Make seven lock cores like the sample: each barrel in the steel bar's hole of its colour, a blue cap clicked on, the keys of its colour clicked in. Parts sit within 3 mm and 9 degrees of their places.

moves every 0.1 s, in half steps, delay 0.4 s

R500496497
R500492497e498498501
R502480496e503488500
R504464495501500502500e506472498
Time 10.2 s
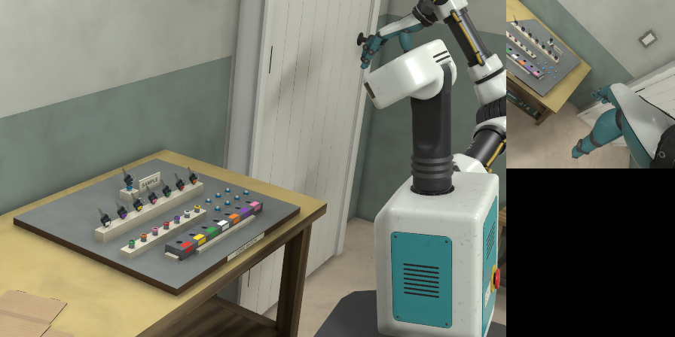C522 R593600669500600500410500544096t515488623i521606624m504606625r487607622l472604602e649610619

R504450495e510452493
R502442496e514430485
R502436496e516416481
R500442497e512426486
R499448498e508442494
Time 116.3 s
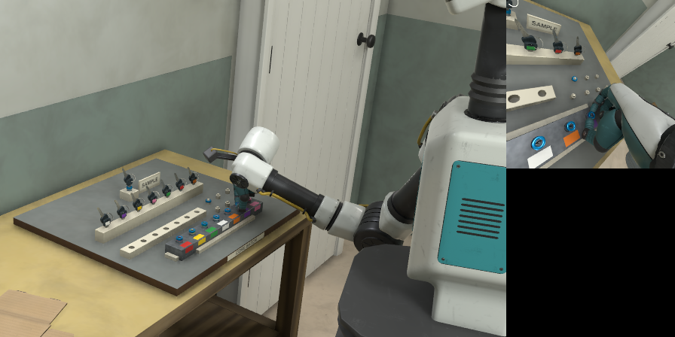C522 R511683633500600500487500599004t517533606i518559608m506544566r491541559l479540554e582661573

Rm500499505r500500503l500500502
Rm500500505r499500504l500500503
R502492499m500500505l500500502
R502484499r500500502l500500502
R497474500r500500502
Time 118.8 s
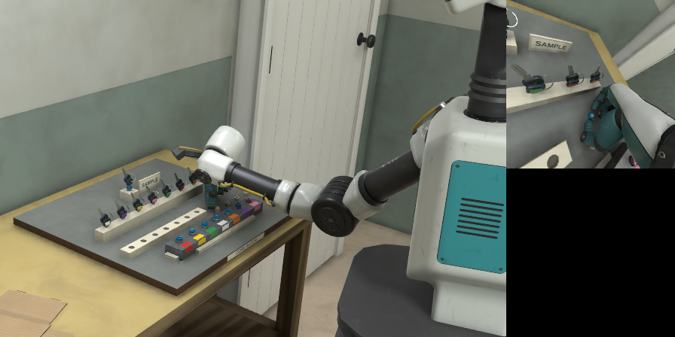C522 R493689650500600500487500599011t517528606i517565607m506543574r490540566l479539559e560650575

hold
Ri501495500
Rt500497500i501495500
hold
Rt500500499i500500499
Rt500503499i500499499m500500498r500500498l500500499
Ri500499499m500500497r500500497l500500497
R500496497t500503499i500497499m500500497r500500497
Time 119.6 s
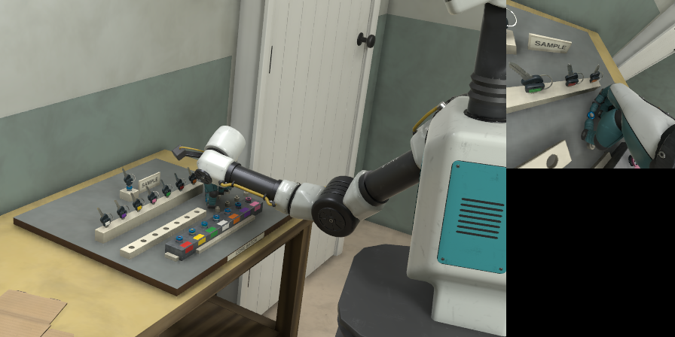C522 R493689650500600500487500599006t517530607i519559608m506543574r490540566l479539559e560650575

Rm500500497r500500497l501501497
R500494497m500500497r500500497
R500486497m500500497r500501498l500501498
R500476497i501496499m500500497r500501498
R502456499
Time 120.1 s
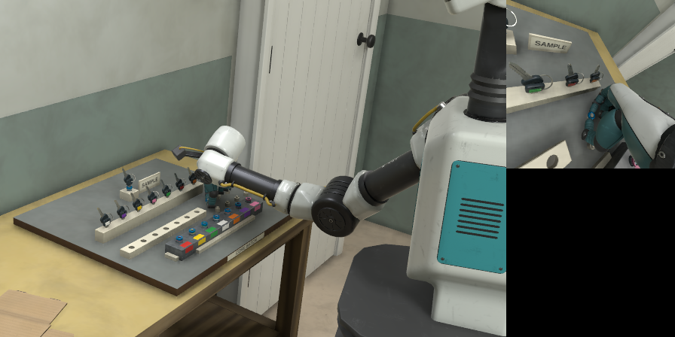C522 R493689650500600500487500599004t517532606i518559607m506544571r490540563l479539556e560649575

R505444496
R514444495
R527458490
R557476483
R581488475
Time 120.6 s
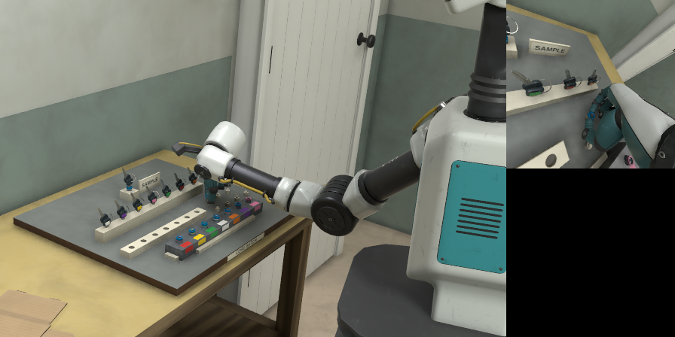C522 R493682650500600500487500599004t517533606i519559608m506544566r490541560l478541554e560649576

R594496473
R590498473
R565502480
R537506485
R512510493
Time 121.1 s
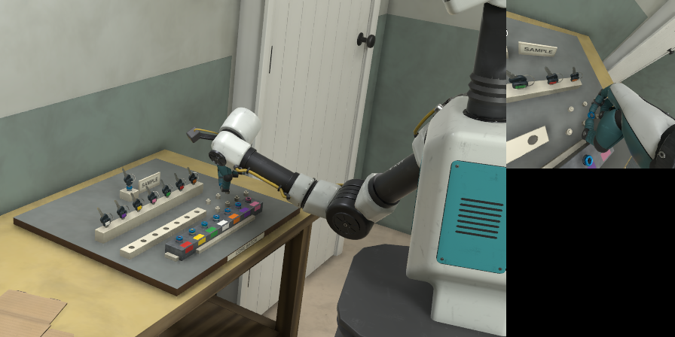C522 R505677646500600500487500599004t517533606i519559608m506544566r490541560l478541554e577655580

R505512496
R502508499
hold
hold
R500496497
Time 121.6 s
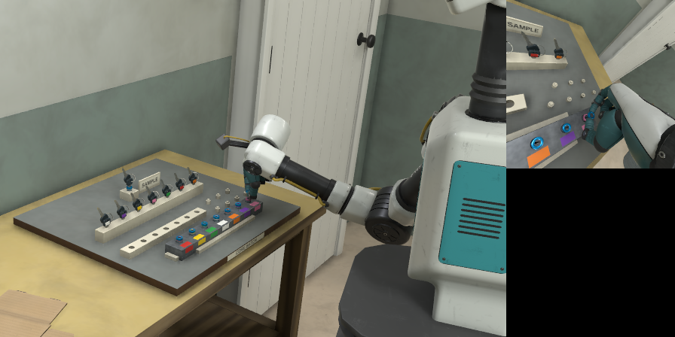C522 R517680643500600500487500599004t517533606i519559608m506544566r490541560l478541554e589656582

hold
R500500497
R500504497
R500508497
R500508497
R500506497
hold
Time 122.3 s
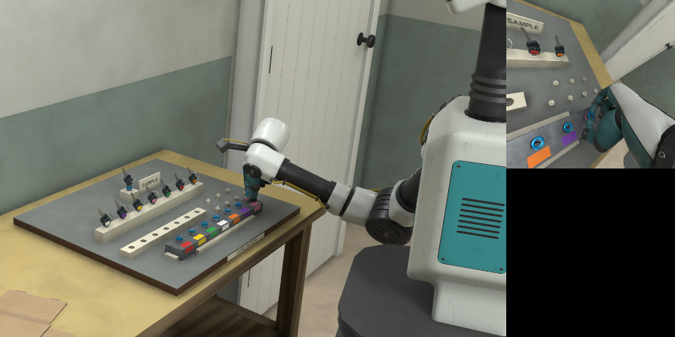C522 R517681643500600500487500599004t517533606i519559608m506544566r490541560l478541554e589656582

hold
hold
Rt500501500i500498499
Rt500500499i500499500
Rt500498500i500502500
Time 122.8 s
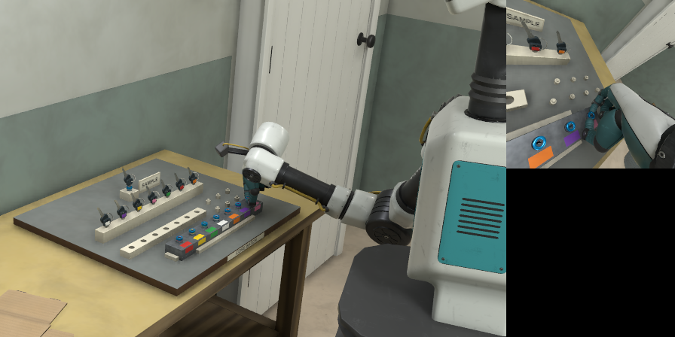C522 R517683643500600500487500599004t517533606i519559608m506544566r490541560l478541554e589657581

Rt500495501i500504500
Rt500495502i500505500
Rt500498500i499505500m500500501r500500501l500500501
Rm500500503r500500502l500500502
hold
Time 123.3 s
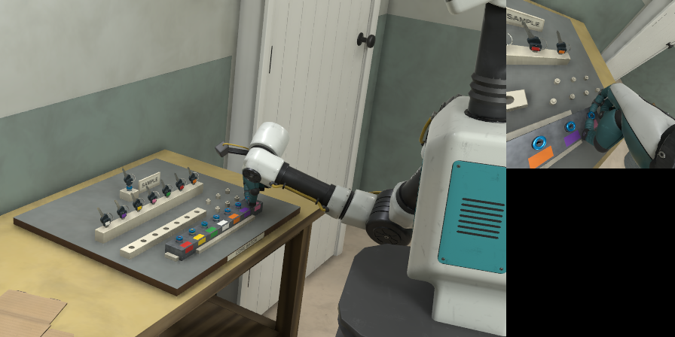C522 R517683643500600500487500599007t517530606i519561608m506544566r490541560l478541554e589657581

R502492499m500500502r500500502
R502482499l500499501
R500476497m500500502r500500502
R500476497m500500503r500500502l500500501
R500482497m500500504r500500502l501500502
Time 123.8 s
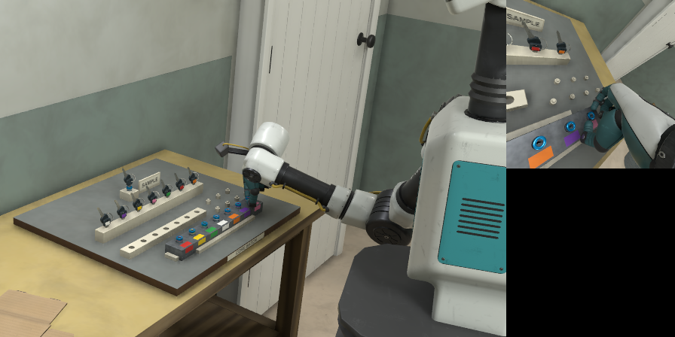C522 R517683643500600500487500599012t517528606i518566608m506544569r490541562l478540556e589657581

Rr500500502
hold
Rm500500501l500500501
hold
Rt500505500i500495500l500499501
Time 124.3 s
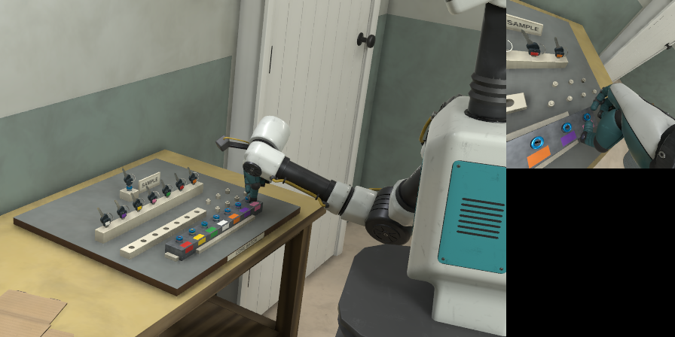C522 R517679643500600500487500599012t517528606i518566608m506543573r490541565l479540558e589656583

hold
Ri500495500
Ri501495500
Rt500501500i501495500
Rt500502500i501495500
Rt500503500i500495500
Rt500503500i500495500
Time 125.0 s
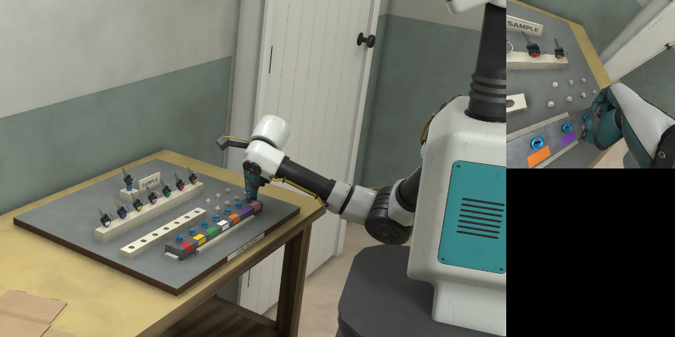C522 R517679643500600500487500599004t517533606i518561608m506543574r490541566l479539560e589656583

Rt500503500i500496499
Rt500503500
Rt500503500
Rt500504500i500499500
Rt500505500
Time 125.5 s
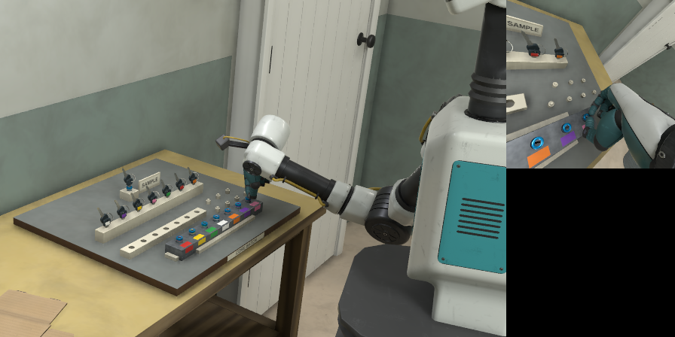C522 R517679643500600500487500599000t517537607i519552608m506543574r490541566l479539560e589656583

R502506499t501502498i501497498m500500499l500500499
R503518498t501502498m500500497r500500498l501501498
R502524496m500500497r500500497l501500497
R502520496t500503499i500496499m500500497l501500497
R502502496m500500497r500500497
R500484493498498497500m500500497r500500497l500501498
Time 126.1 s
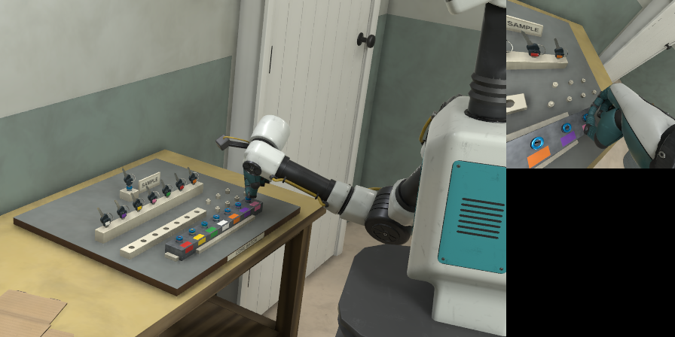C522 R517680643500600500487500599000t518540607i519552608m506543573r490541565l478539559e589656582

R489478481499486498500m500500497
R475476463500474500500m500501498r500501498l500501499
R472490451500478500500l500501499
R472502451m500500499
R482514469
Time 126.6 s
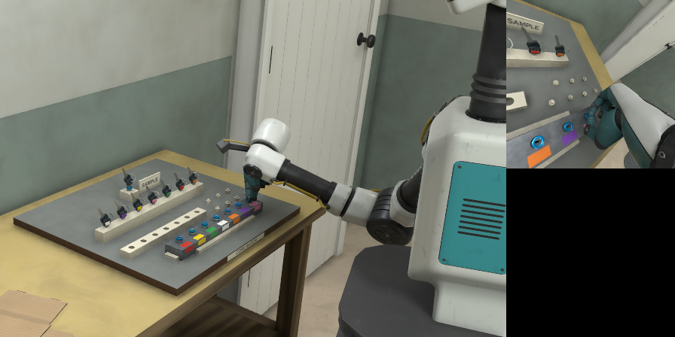C522 R517680642500600500485500599000t517540607i519551608m507544568r490540561l479540555e589656582

R493520488
R500524497i501498499
R503520498500500500500i501497498m500500501
R503504498
R499484496499496498500
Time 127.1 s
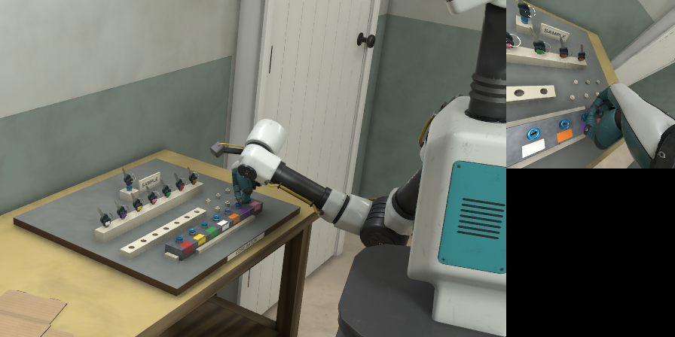C522 R511680633500600500474500597000t517540607i519550608m507544566r490541559l479541554e586660576

R489476481499484498500m500500499
R475476463500472500500i500497499
R472490451500478500500
R473502453
R482514469
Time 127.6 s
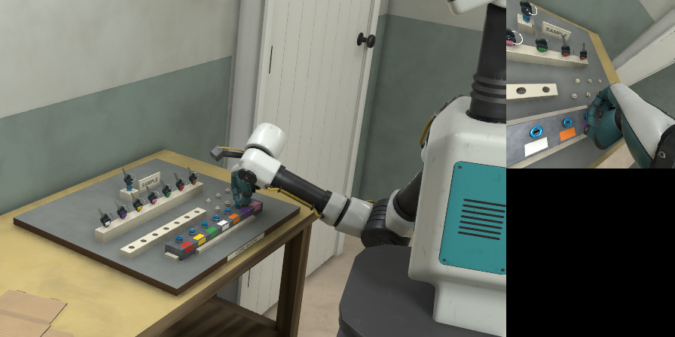C522 R510679632500600500469500595000t517540606i520551607m507544567r490541559l479541554e586660576

R493522488
R502524499
R503520498m500500501
R503502498
R501484494499498498500
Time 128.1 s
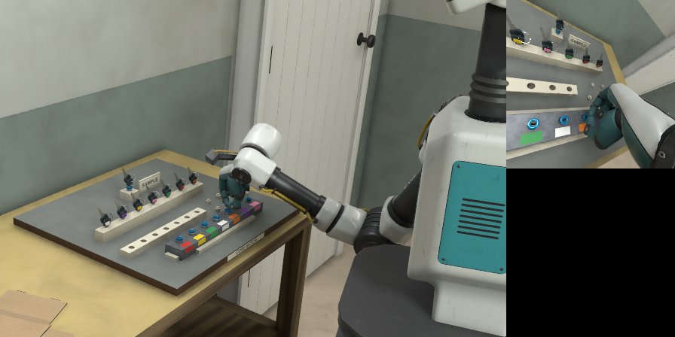C522 R505680624500600500460500592000t517540607i519551608m507544566r490541559l479541554e582663569

R489476481499484498500
R477476465500472500500m500500499
R472490451500478500500
R472502451
R481514467500498500500
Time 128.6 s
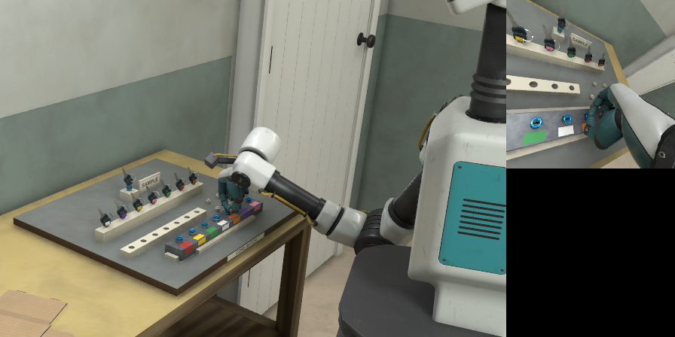C522 R504679623500600500457500590000t517540606i519551608m507544567r490541559l479541554e581663569

R493520488
R502524499
R504520499m500500501
R503502498
R503484498
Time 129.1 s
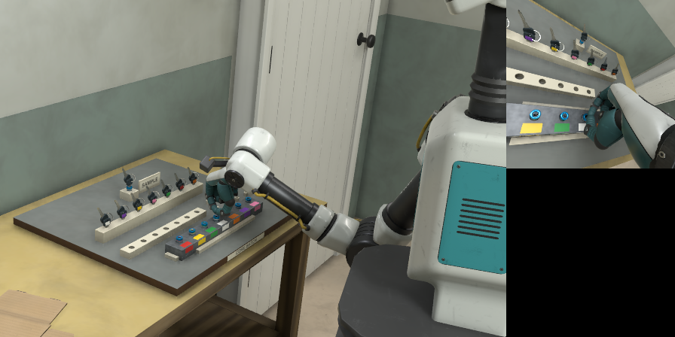C522 R498680614500600500448500585000t517540607i519551608m507544566r490541559l479541554e577665562

R502482499
Rm500500499
R500492497
hold
hold
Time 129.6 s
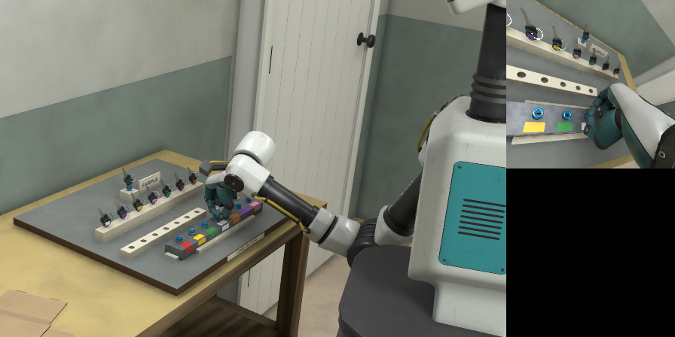C522 R498680615500600500448500585000t517540606i519551608m507544567r490541559l479541554e577665562

R490492480500484500500
R477488462500472500500i500498499m500500501
R472492451500476500500
R472504451t501503499m500500501r499500501l500500501
R482514469t501502499m500500501
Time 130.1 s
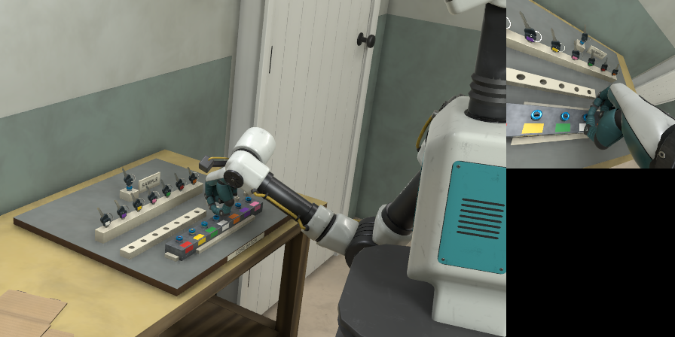C522 R498679614501600500447500585000t517540607i519551608m507544566r490541559l479541554e577665562

R493520488i501498498r500500501l500499501
R502522499t500502498
R503520498t500503498
R503502498r500500499l501500499
R501482494499498498500i500497500m500500499
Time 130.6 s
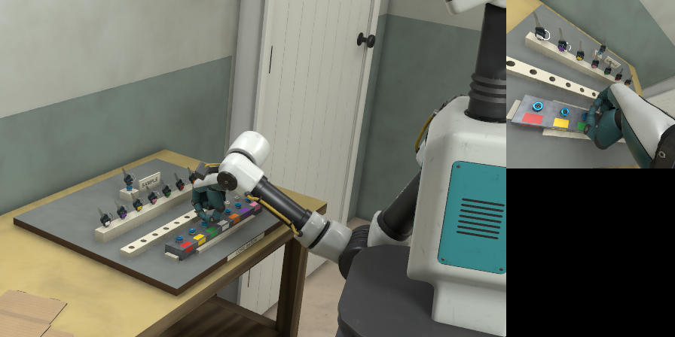C522 R492680605501600500437500577000t517540606i519551608m507544567r490541560l478541555e573666554

R489476481500484500500
R477476462500472500500t501503499r500501499l500501499
R472490451500478500500
R472500451500490500500
R482514469
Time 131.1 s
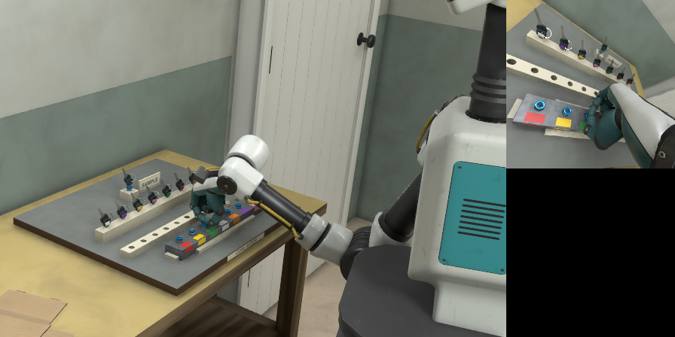C522 R492679605500600500435500576000t517540606i520551607m507544567r490541560l479540554e572666554

R493522488
R502524499i500498499
R503520498m500500501r500500501l500499501
R503502498i500498499
R501484494499498498500
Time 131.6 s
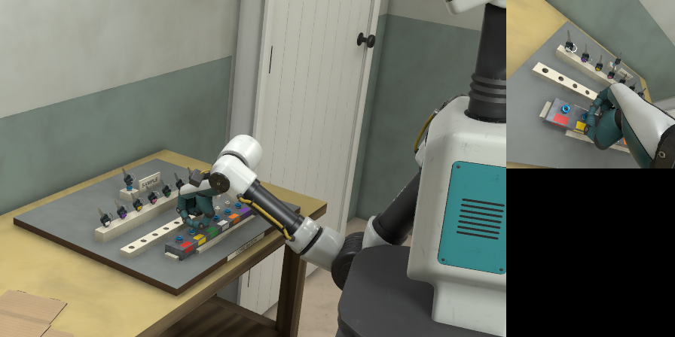C522 R486680596500600500426500568000t517540606i520550607m507544567r490542559l478541553e568666547

R489476481500484500500m500500499r500500499l501500499
R478476464500472500500
R472488451500478500500
R473500453
R482514469
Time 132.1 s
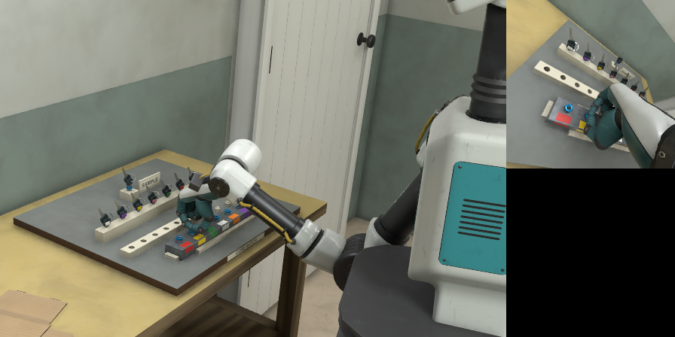C522 R486679595500600500425500567000t517540606i519551607m507544567r490542560l478540554e568666547

R493522488
R500524497i500498499
R503518498m499500501r499500501l500500501
R503502498i500497499
R502478499
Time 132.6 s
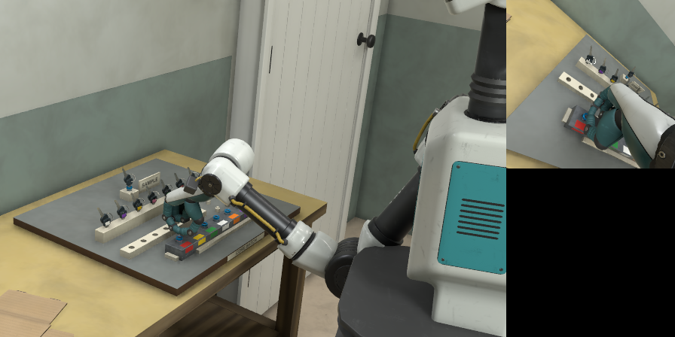C522 R480680586500600500418500557000t517540606i519551607m507544566r490542559l479540553e564665540

R494444505m500500499r500500499
R486418508l500501499
R489436506
hold
hold
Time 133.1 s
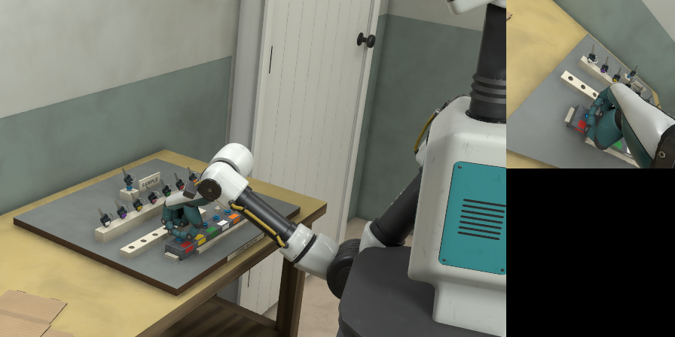C522 R480677587500600500418500557000t517540606i519551607m506544567r490542560l479540554e563664541

hold
Rt501502500i500499501
Rt501495508i498510511m500500501
Rt500475518i495532519m500500502r500500502l501499501
Rt499457516i495547513m500500502r500498503l500500502
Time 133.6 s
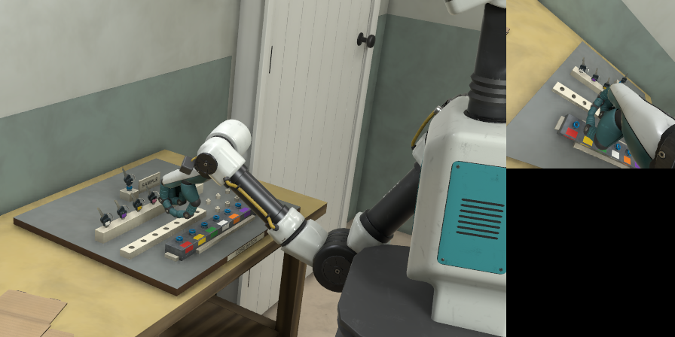C522 R478669588500600500418500557000t517540606i519551608m506544566r490542559l478541553e558662542

Rt497459507i499540503m500500506r500498504l501499505
Rt499476500m500500506r500498504l500499504
Rt498489498i501508498m500500505l500500502
Rt499494499r500500502l500500502
hold
Rt500507501i500496501r500501501l501499501
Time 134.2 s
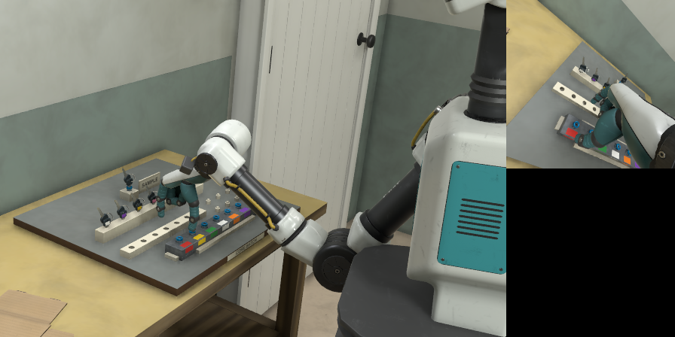C522 R478669588500600500418500557065t516493624i515604624m506543572r490540563l479540558e558662542

R500490497t500513501i500488501r500501501
R500482497t500514501i500488501
R500468497i500490500
R502458499i500490500
R501460512t500504499i500489500
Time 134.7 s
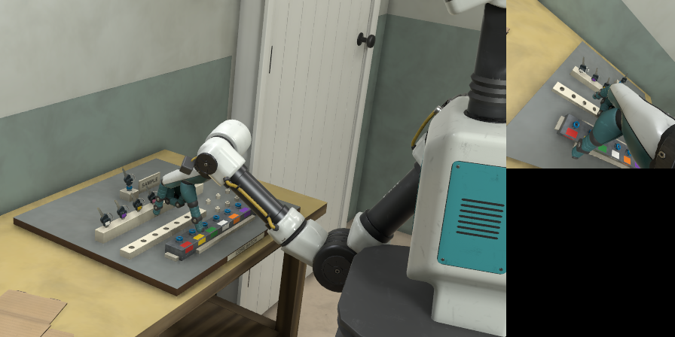C522 R478669588500600500418500557066t515491624i515601625m506543574r490540566l479539559e558662543

R500470530t500510500i500490500
R499484556500498500500t500511500i500490500
R497490577t500509500i500488500
R498496591500498500500t500509500i500492500
R497496594t500509500i500493500
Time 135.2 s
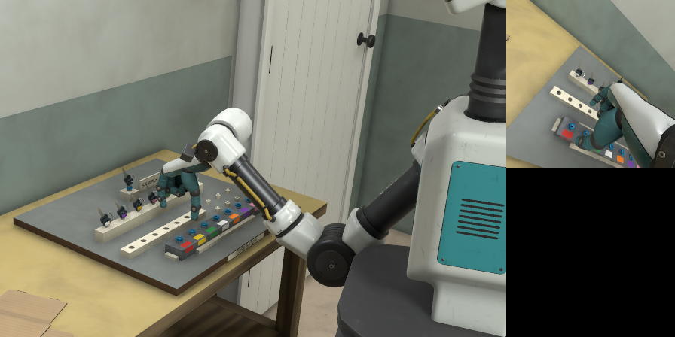C522 R478662589500600500418500557042t515506625i515582626m506543574r490540566l479539559e555659546

R497496594t500510500
R496494592501498502500t500502499i500494499m500500499
R496496595t500503499i500499499m500501500
R496494595t500503500m500500501
R497496597501498502500m500500501
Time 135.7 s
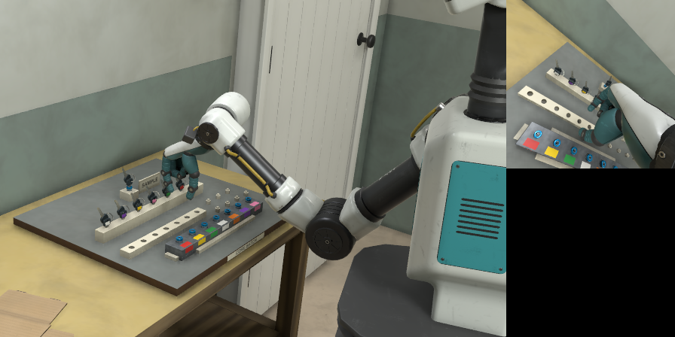C522 R477661611501600500417501556020t515521625i515568626m506543574r490540566l479539559e557653567

R497496594
R498498588
R497502577
R498512554503498500500
R500522530
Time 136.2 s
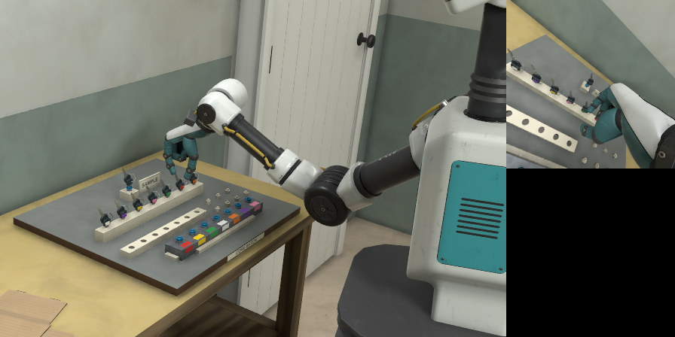C522 R475661635500600499416500554013t515527625i515566625m506544575r490540566l479539559e555641581

R500536510
R500546500
R502548496
R502540496
R503528498
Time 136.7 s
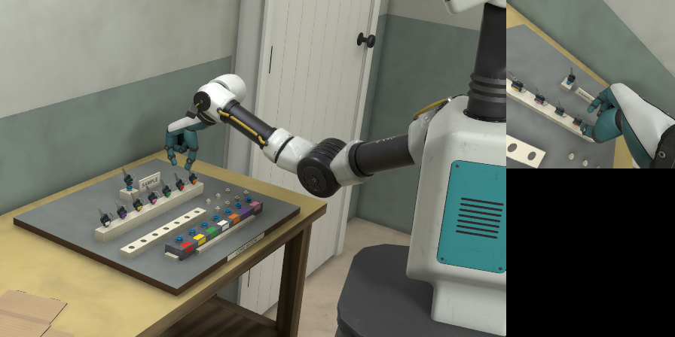C522 R474665651500600500416500554013t515527625i515566625m506544575r490540566l479539559e552633585

R500516497
hold
R500498497
hold
hold
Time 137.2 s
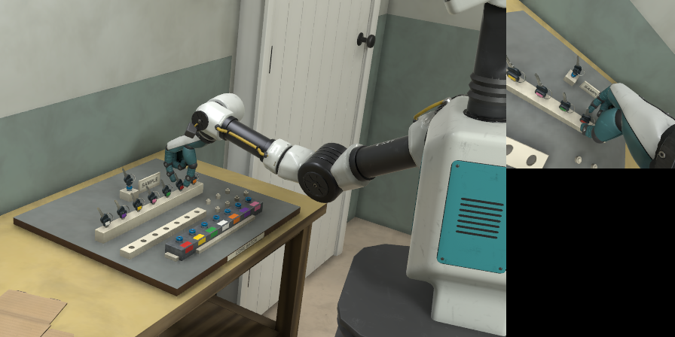C522 R474676651500600500416500554013t515527625i515566625m506544575r490540566l479539559e553636584

R503496498t500505500i500497501
hold
Rt500505500i500495500
R502496496t500505500i501493500
Rt500505500i501493500
Rt500505500i501494500
Rt500500499i501493500
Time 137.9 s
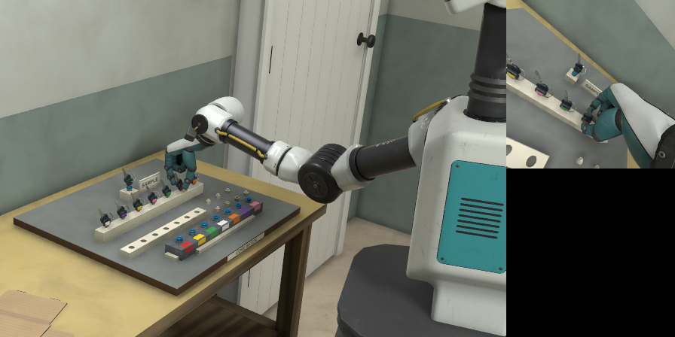C522 R474676651500600500416500554007t515532625i515563626m506544575r490540566l479539559e553636584

Rt500504499i500496499
Rt501508497i501492497m500500498r500500499l500500499
Rt501514496i501490496m500500497r500500497l500500497
R503486498t501514495i502489495m500500497l501500497
R503474498t501513496m500500497r500500497
